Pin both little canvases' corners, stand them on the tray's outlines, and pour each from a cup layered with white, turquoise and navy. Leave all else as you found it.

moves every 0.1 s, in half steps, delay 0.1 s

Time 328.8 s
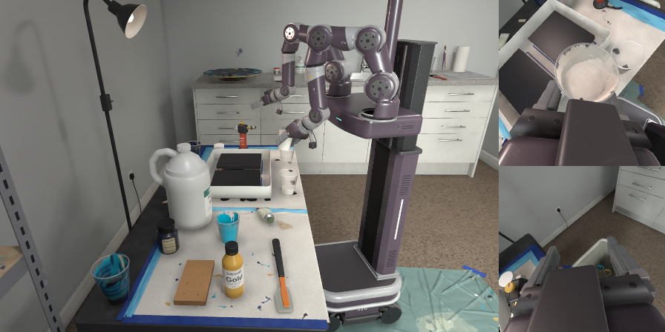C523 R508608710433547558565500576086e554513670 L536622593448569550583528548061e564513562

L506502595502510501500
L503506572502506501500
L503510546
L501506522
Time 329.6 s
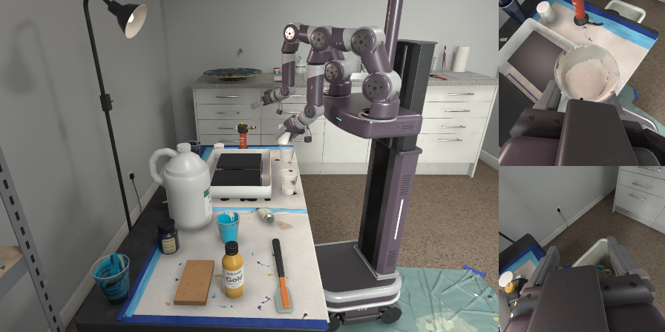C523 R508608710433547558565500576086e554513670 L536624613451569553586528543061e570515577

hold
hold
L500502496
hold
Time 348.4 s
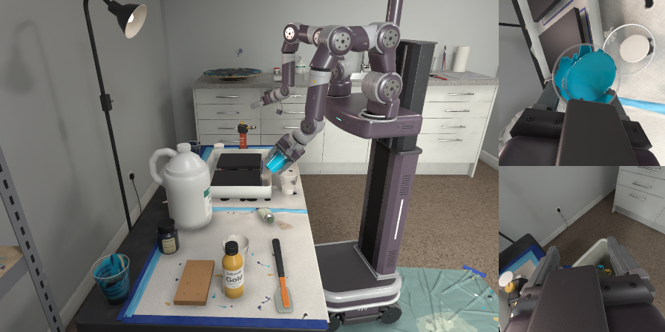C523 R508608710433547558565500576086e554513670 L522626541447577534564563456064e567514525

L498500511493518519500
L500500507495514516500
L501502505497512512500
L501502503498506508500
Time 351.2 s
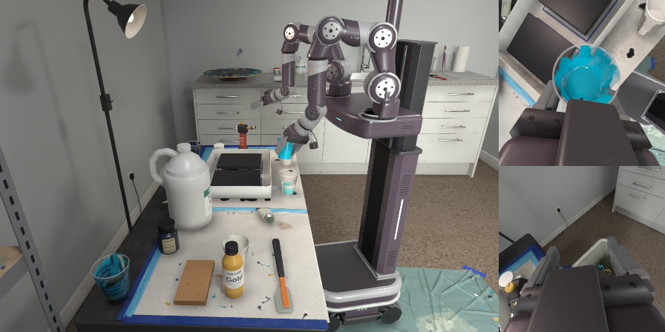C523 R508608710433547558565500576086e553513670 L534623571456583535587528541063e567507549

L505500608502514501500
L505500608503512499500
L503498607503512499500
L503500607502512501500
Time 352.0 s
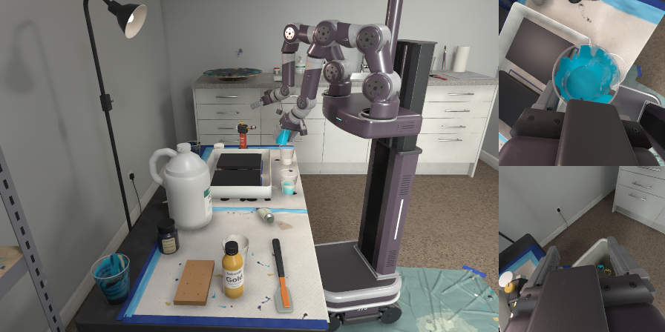C523 R508608710433547558565500576086e553513670 L535624611461583541591528530063e573510572

hold
hold
L501502498
hold
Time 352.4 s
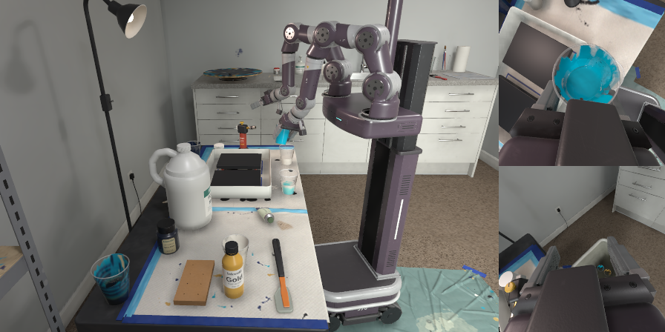C523 R508608710433547558565500576086e554513670 L535625613462582542592527529063e573511574

hold
hold
hold
L501502498
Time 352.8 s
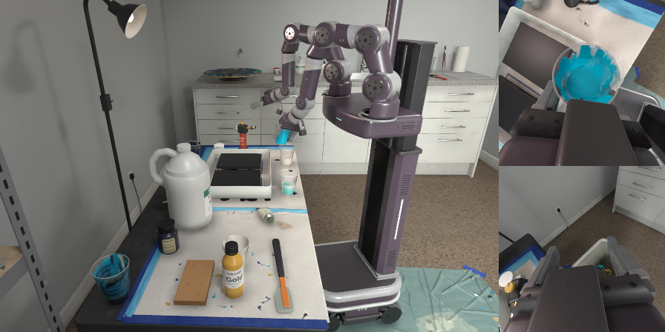C523 R508608710433547558565500576086e554513670 L535625613462582542592527529063e573511574

hold
hold
hold
hold
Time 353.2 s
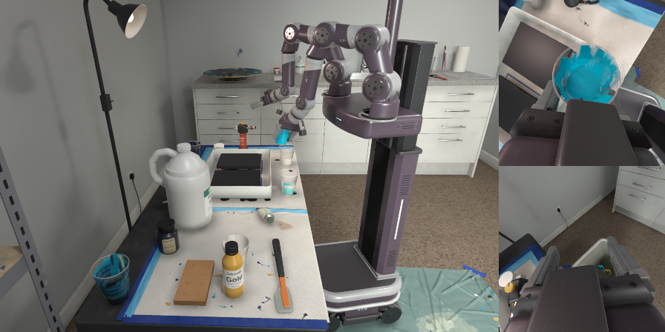C523 R508608710433547558565500576086e554513670 L535625613462582542592527529063e572511574

hold
L494514491487522511500
L482524487476544521500
L478518494475552527500
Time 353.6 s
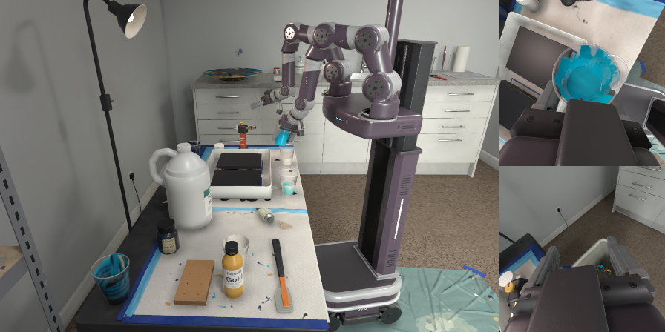C523 R508608710433547558565500576086e554513670 L533627612462583541593534516063e572512574

L478508501475554529500
L481500512477554530500
L481496519479552532500
L486494520482546529500
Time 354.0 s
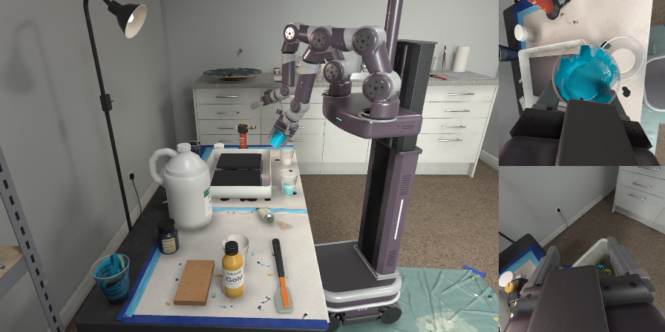C523 R508608710433547558565500576086e554513670 L528628614461582542577554466063e569516574

L491494518488540528500
L493494519492534528500
L496496519492530528500
L500498516494528529500
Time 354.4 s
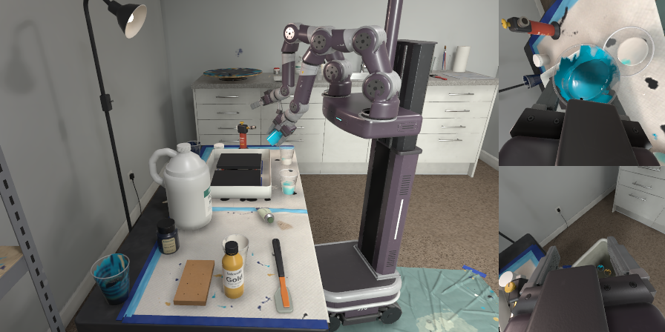C523 R508608710433547558565500576086e554513670 L526627618456577547552564443064e570518575

L501500514495526527500
L502502513498524527500
L503502514500522528500
L505506510500520528500
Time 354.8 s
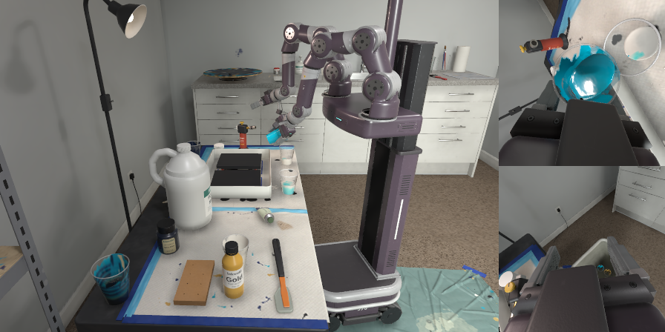C523 R508608710433547558565500576086e554513670 L526627621451569553529570435064e571520576

L505506508501516526500
L506504506501512522500
L505500503501508517500
L505498503502506515500
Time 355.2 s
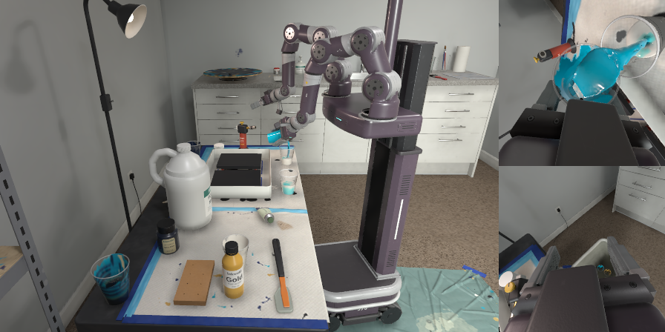C523 R508608710433547558565500576086e554513670 L527627623446560559508573432064e571526577

L505498503502506513500
L503500502500504507500
L501502498501502503500
hold
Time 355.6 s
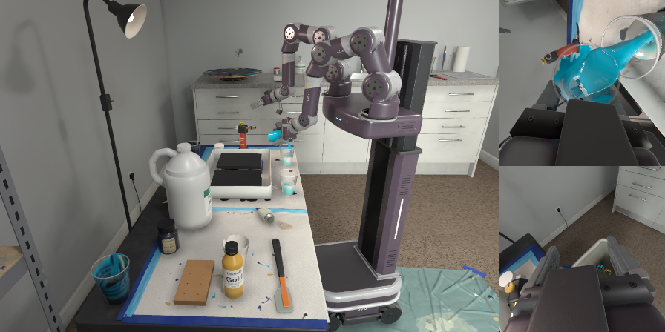C523 R508608710433547558565500576086e554513670 L527627624443555561499574433063e572528577

hold
hold
hold
hold
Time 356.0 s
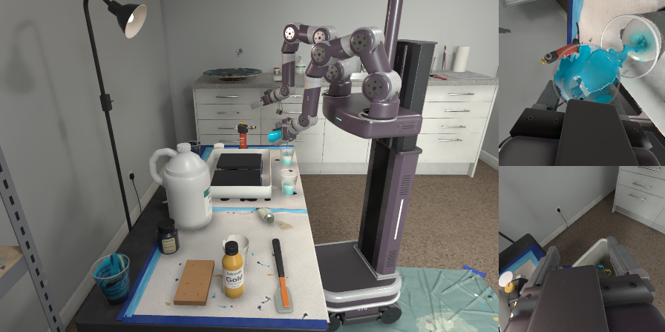C523 R508608710433547558565500576086e554513670 L527627624443555561499574433063e572528577

L501502498499498497500
L499502495499492483500
L495504490499486471500
L493500484499478462500
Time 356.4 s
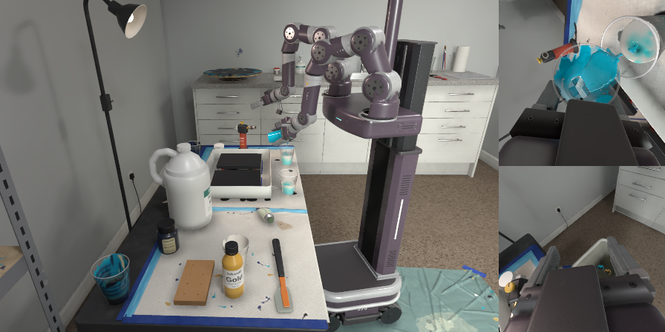C523 R508608710433547558565500576086e554513670 L527627623446560559509573433063e572526577

L495496481501472459500
L498498476504464455500
L503502472507456453500
L509506470512448453500
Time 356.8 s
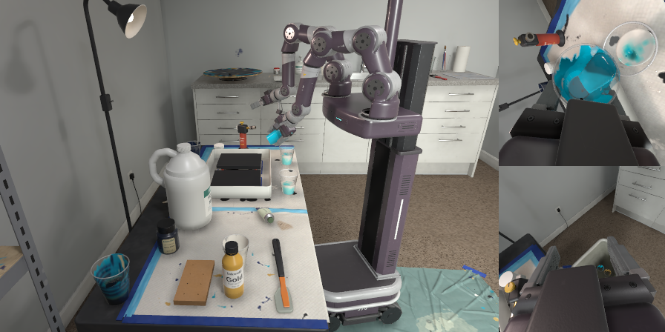C523 R508608710433547558565500576086e554513670 L526627618456577547553564444063e570518575

L515512467518442455500
L520510467523436458500
L526506469526432460500
L532498477533432464500
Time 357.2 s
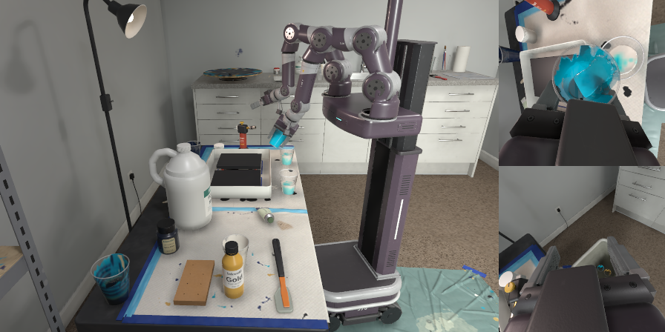C523 R508608710433547558565500576086e554513670 L530628611462583541588546489063e570515573

L533492485535436470500
L524492491527454479500
L512492496516474489500
L502494492510486495500
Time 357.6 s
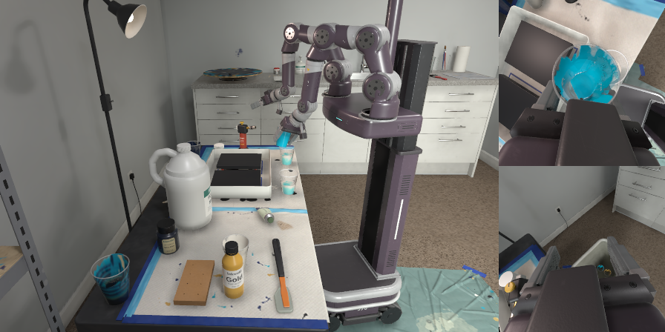C523 R508608710433547558565500576086e554513670 L535626609460581543591530528063e572513573

L497496486509488496500
L489492472513482494500
L480488453518476494500
L470492426516472496500
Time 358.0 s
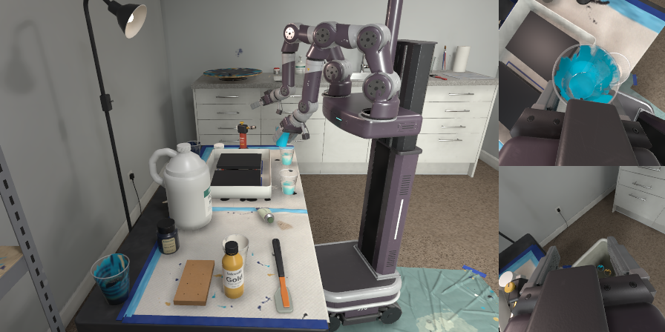C523 R508608710433547557565500576086e554513670 L533624603457578545587521545063e570511568

L462496407512472496500
L459500398508474498500
L458504395505476499500
L458506395503478499500
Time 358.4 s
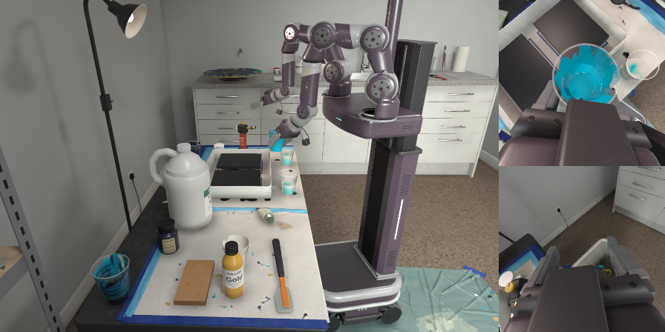C523 R508608710433547557565500576086e554513670 L526623584451576543578515561063e565511557

L458506395503478499500
L456506394503476499500
L458506395503478499500
L458506395502478501500
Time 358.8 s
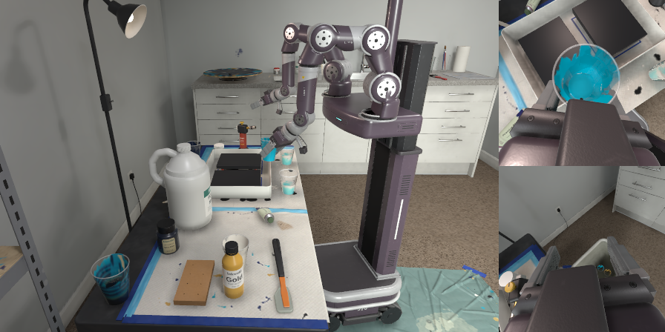C523 R508608710433547557565500576086e554513670 L516624562446575537566512574063e560512542

L459510394502476501500
L459512394503476499500
L458512395503478499500
L458514395502478501500
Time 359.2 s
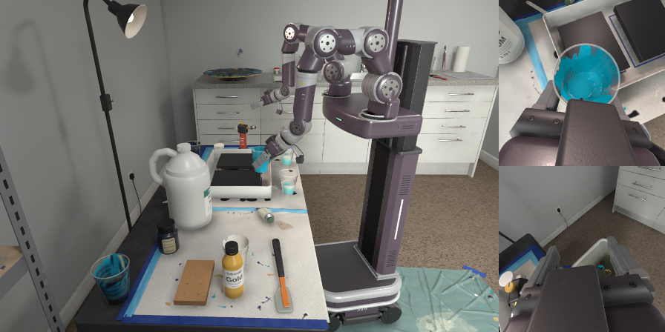C523 R508608710433547557565500576086e554513670 L507626539440574530553509584063e557515527

L460516396502478501500
L460518396503476502500
L460520396503476502500
L460520396502478501500
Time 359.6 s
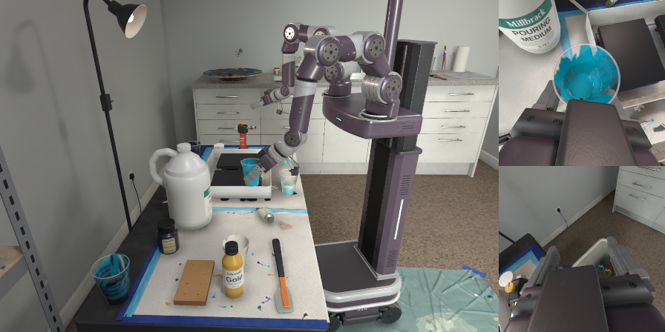C523 R508608710433547557565500576086e554513670 L497630514435573521536505593063e555522511

L461520395502478501500
L460522396502478501500
L460522396503478502500
L460522396503476502500
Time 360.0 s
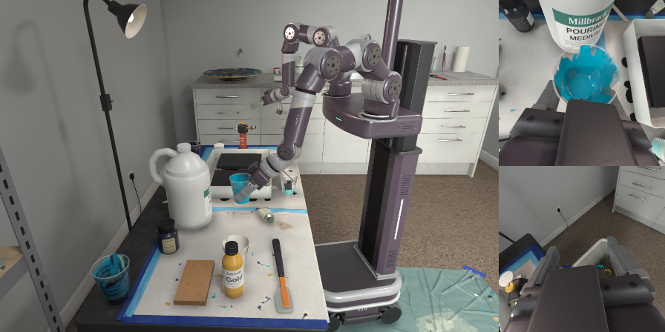C523 R508608710433547558565500576086e554513670 L490634494432572514523503597063e554528503

L461524397501476503500
L464534408501480503500
L471548424501484503500
L483560455499490502500
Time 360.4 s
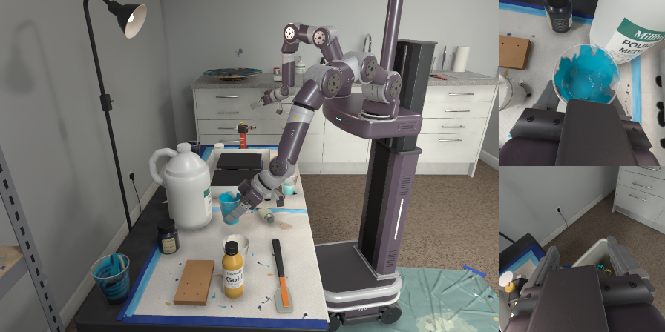C523 R508608710433547558565500576086e554513670 L482641474430571505508500600063e553539494

L494564482
L499542495
L498514499499498502500
hold
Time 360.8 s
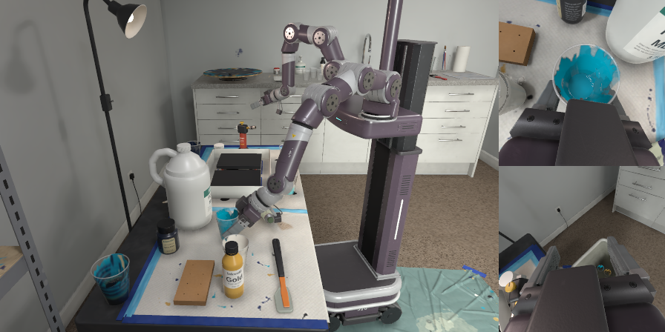C523 R508608710433547558565500576086e554513670 L480651470430571503505500600063e552552491

hold
hold
hold
L502514501
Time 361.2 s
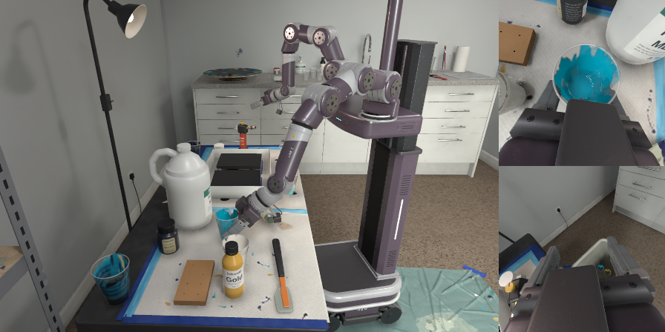C523 R508608710433547558565500576086e554513670 L480651470429571503504500600063e552553491

L504524500
L504518500
hold
L502502501
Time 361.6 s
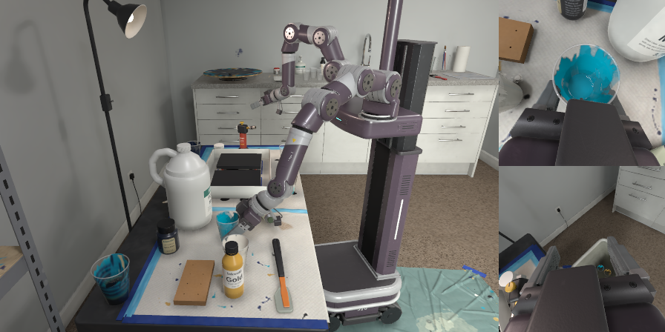C523 R508608710433547558565500576086e554513670 L480654470429571503504500600063e552556491

hold
hold
hold
hold
